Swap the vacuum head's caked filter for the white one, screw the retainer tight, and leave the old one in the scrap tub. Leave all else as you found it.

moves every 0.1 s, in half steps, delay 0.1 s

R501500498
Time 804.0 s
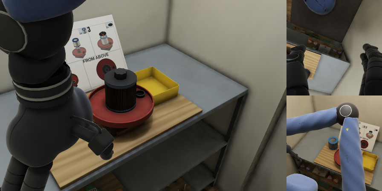C536 R474582313500600500445500417152t500408677i515590678m485590678e533471402

B501503495
B505509482
B509516466
B513523452
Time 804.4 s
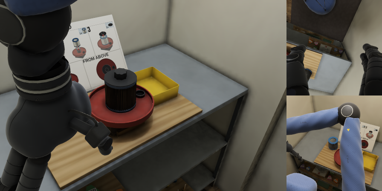C536 R472581317499600500442500419152t500408677i515590678m485590678e534471403

B516529442
B518531436
B518530436
B516528442
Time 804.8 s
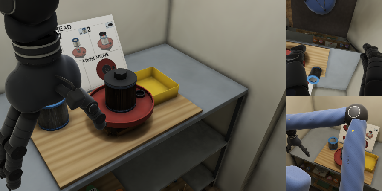C536 R464582337500600500428500431152t500408677i515590678m485590678e541471410

B513524452
B509517466
B504508483
hold
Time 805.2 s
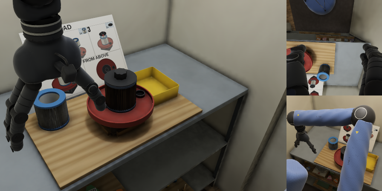C536 R461582352500600500420500441152t500408677i515590678m485590678e548471416

hold
R501502498
hold
hold
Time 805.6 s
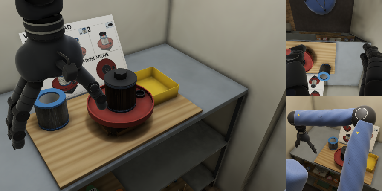C536 R461582353500600500419500441152t500408677i515590678m485590678e548471416

hold
R508500524500514500500t500506500i500494500m500494500
R517502553501528498500t500512500i500488500m500488500e534490523
R522502579500534500500t500511500i500489500m500489500e550476525
R526498591500536500500t500510499i500490499m500490499e558488540
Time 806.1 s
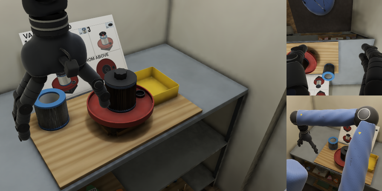C536 R463582359500600500414500450147t500414677i515584679m485584679e552470419

R529498596500538500500t500507499i500490499m500490499e555508552
R529502600500540500500t500506500i500489500m500489500e555514554
R528500598500542500500t500506500i500488500m500488500
R528500598503542499500t500507500i500487500m500487500e552508543
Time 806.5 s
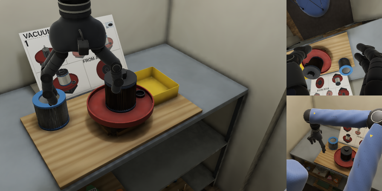C536 R469582380500600499403500477122t500426677i515570678m485570678e565470429

R528504598503542499500t500508500i500488500m500488500e554486520
R528504598503544499500t500508500i500495500m500495500e553484518
R528504598503544499500t500508500i500495500m500495500e548504531
R525510599502542501500t500509500i500496500m500496500e544520537
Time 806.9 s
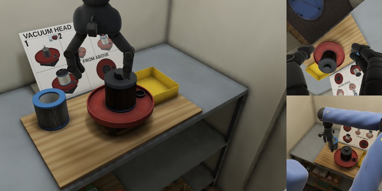C536 R476582403500600500401500511100t500434677i515557678m485557678e577469437

R526518597502542501500t500509500e541524539
R527524593501540498500t500505500i500493500m500493500e536528537
R525536588501538498500t500499500i500499500m500499500e529532536
R522550580502536501500t500499500i500499500m500499500e525540537
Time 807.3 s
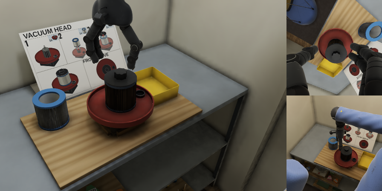C536 R482586426500600499409500542086t500444677i515553678m485553678e587475446

R514558554504534501500t500502500i500502500m500502500e512542532
R509558529503530499500e501540526
R503536510503518499500
R500512500502506501500
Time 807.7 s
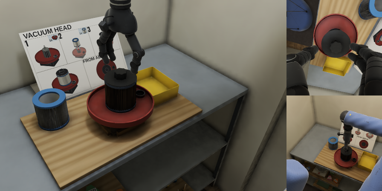C536 R486598439500600499424501565085t500445677i515552678m485552678e590484453

hold
hold
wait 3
R500498496
hold
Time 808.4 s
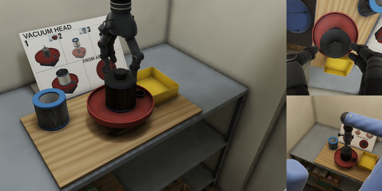C536 R486599440500600500425500567084t500445677i515552678m485552678e590485453

R500500496
hold
hold
R499512497t500508500i500492500m500492500
R497522497t500512500i500488500m500488500
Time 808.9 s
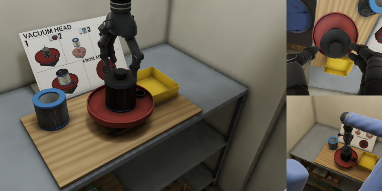C536 R486599439500600500425500567084t500445677i515552678m485552678e590485453

R497522497t500512500i500488500m500488500
R499518497t500512500i500488500m500488500
R499516497t500512500i500488500m500488500
R499514497t500512500i500488500m500488500
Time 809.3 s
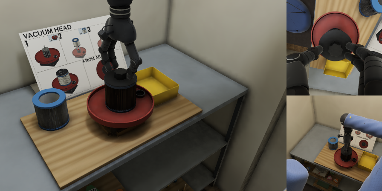C536 R485604439500600500425500567059t500458677i515540678m485540678e589488455

R499510497t500513500i500488500m500488500
Rt500505500i500497500m500497500
R501500498500498500500t500505498i500497499m500496499
R501500496500496500500t500515494i500490496m500487496
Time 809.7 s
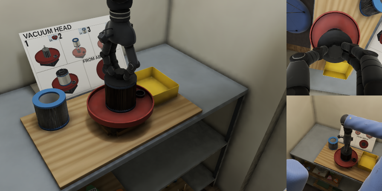C536 R485606439500600500425500567035t500471677i515528678m485530679e589489455

R501500498500484500500t500526489i500481493m500479493e498492495
R501500498500468500500t500526489i500480493m500478492
R501498498500452500500t500523491i500482495m500480494
R499498497500436500500t500519493i500485496m500483495e496482488
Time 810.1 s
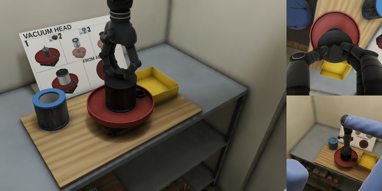C536 R485606440500600500417500556032t500473676i515527677m485529678e589487454

R499498497500420500500t500522492i500483495m500481494
R499498497500408500500t500527489i500480493m500477492e494472481
R498498499500404500500t500528488i500479493m500476492
R498498499500402500500e493470478
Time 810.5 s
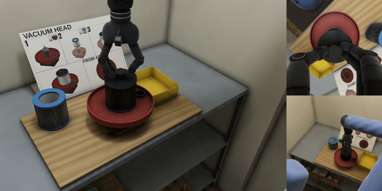C536 R485606440500600500400500500032t500473676i515526677m485528678e588483451

R498498499500402500500i500480493
R497498497500402500500e492470476
R497498497499402502500e491468471
R495498496499402502500
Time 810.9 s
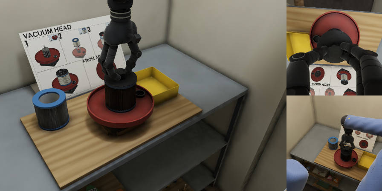C536 R486606440500600500427500431032t500472676i515526677m485528677e587476446

R495498496500402500500e487470472
R496498494500404500500
R494498493499402502500e488470470
R496500494499402502500e486470467
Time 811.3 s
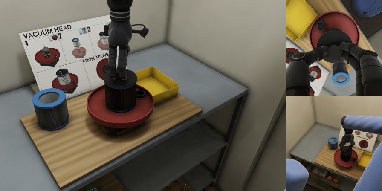C536 R485606441500600500494500400032t500472676i515525677m485527677e585469440

R496498492500402500500
R496498492500404500500
R497500490497402501500e483472466
R497500490498400499500e480470461
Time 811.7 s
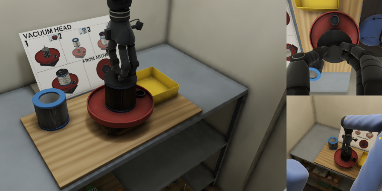C536 R485606441500600500564500423031t500472676i515526677m485527677e582463433

R498500489500400500500e478474460
R498500489500398500500e481474459
R500500489498396499500e479474458
R502500490498400499500e480478461
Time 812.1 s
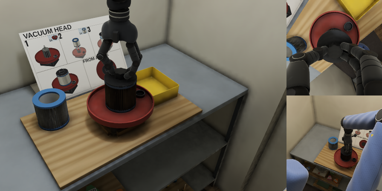C536 R484605441500600501600500491031t500472676i515526677m485528678e577456424

R502500490498404499500e486486474
R502500490498406499500e495496492
R503500492500406500500e499498497
R503500492500408500500e500500500
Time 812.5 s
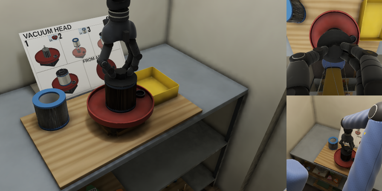C536 R484605440500600500573500569031t500473676i515526677m485528678e575452418

R503500492498408499500e499502502
R505500493498408499500e499502502
R505500493500406500500e501500503
R504500495500406500500e501502503
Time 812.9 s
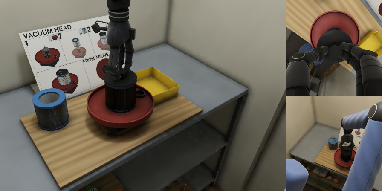C536 R484605440500600500518500598031t500473676i515526677m485528678e575452418

R504500495498420499500e501502503
R504500495498456499500
hold
hold
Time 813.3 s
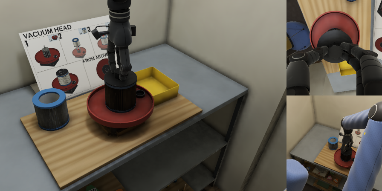C536 R485605439500600500463500593031t500473676i515526677m485528678e575452417

Rt500525490i500481494m500479493e504508512
Rt500512497i500491498m500490498e508512520
Rt500499500i500501500m500500501e509514522
R503500497500510500500t500498500i500502500m500501500e512518532
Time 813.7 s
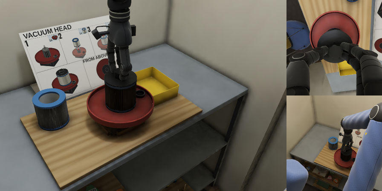C536 R485605439500600500462500593033t500472676i515527678m485529678e577454420

R501500496501546498500t500497500i500502500m500502500e517530547
R501502496501584498500t500497499i500503499m500503499
R499502497500598500500t500495500i500505500m500504499
R497500497500600500500i500505500
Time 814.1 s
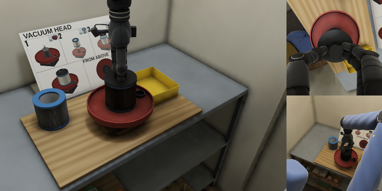C536 R485605439500600500496500600039t500469676i515530678m485532678e580459428

R499500497501598498500t500496501i500504500m500502500e509530533
R499500497501596498500i500502500
R497500497500598500500e508530531
R498500499500598500500i500499500
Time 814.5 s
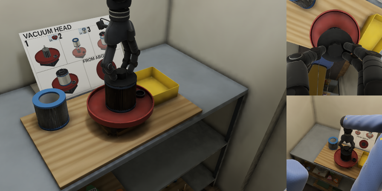C536 R485605439500600500566500575047t500465676i515535678m485535678e583465436

R498500499501596498500
R499500497503596499500
R499500497503598499500e506530525
R501500498500598500500
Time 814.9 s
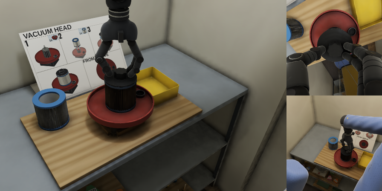C536 R484605440500600500600500509048t500464677i515534678m485535678e585473443

R501502498500596500500e504530523
R500502500501596498500
R499500497501596498500
R501500498500596500500e503528520
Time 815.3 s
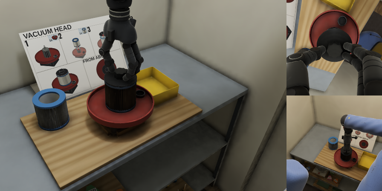C536 R484605440500600500578500438047t500464677i515534678m485535678e587479449

R501500498500598500500
R501500498501596498500
R501502496501594498500e499528515
R501500496503592499500
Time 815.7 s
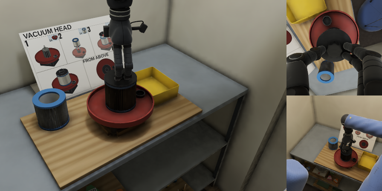C536 R485605440500600499515499401047t500464677i515534678m485535678e589486454

R501500496501592498500
R501502498500594500500e501526515
R501500498500594500500
R500500494500592500500
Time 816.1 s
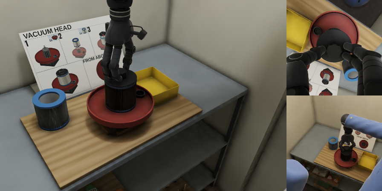C536 R485605440500600500446500416047t500464677i515534678m485535678e589491457

R500500496501592498500e498522510
R500500496501594498500
R500500494501578498500
R500502496500540500500
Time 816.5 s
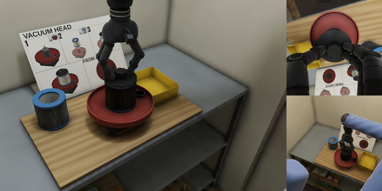C536 R485605440500600500404500473047t500464677i515534678m485535678e589497459

hold
hold
Rt500502500i500498500m500498500e498486493
Rt500511500i500490500m500489500e500476489
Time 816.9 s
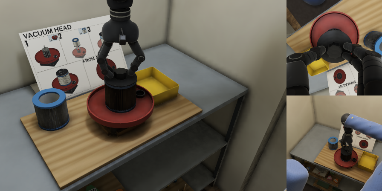C536 R485605440500600500400500491047t500464677i515534678m485535678e589499460

Rt500504499i500498500m500498500
Rt500513497i500491498m500491498
R501500498500498500500t500521492i500486495m500485495
R499500497500492500500t500528488i500480493m500479493
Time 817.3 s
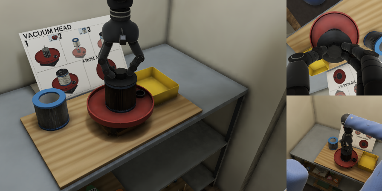C536 R485605440500600500400500490035t500471676i515527677m485529677e590496459

R499498497502460501500
R498498499502424501500t500528488i500481494m500478493e498478489
R496498499500408500500t500528489
R496498499500406500500e495476485
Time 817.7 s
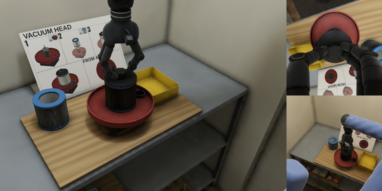C536 R486605440500600500408500461032t500472675i515526676m485528677e590493458

R496498499500406500500
R495498496500406500500e494474483
R495498496500406500500
R495500496500402500500e494472481
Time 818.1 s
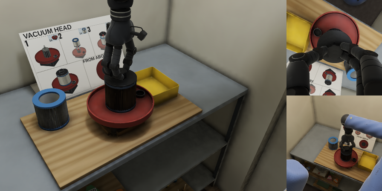C536 R485605440500600500457500410032t500472676i515525676m485527677e589488455

R495500496499402502500
R494500493499402502500e492472480
R494500493500402500500e489468477
R495500492500402500500e489470477
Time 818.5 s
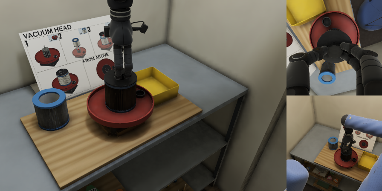C536 R485605441500600500530500405032t500472676i515525676m485527677e588482450

R495500492499402502500e491472478
R497500490499400502500e492472476
R497500490500402500500e490472475
R497500490498402499500e488472474
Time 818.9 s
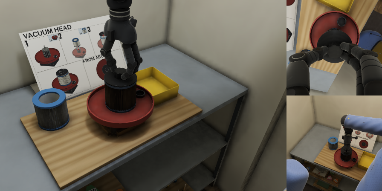C536 R485605441500600500591500460032t500472676i515525677m485527677e585473443

R498500489498400499500e489472472
R500500489499402502500e490472471
R502500490499402502500e490470471
R502500490500400500500e488472470
